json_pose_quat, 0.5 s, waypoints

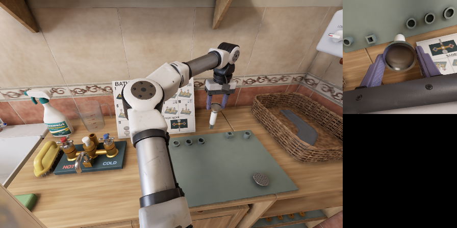R 820 123 1100, 1 0 -100, -56 83 0, 56. Base. Head 28 37. Camera 247 41 1473, 70 37 -61, 47 -88 0
{"arm": {"position": [0.820, 0.123, 1.100], "rotation": [0.003, -0.295, 0.955, 0.000], "gripper": 0.056}, "base": [0.000, 0.000, 0.000], "head": [0.487, 0.651]}

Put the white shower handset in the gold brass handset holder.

{"arm": {"position": [0.710, 0.289, 1.121], "rotation": [0.001, -0.295, 0.955, 0.000], "gripper": 0.046}}
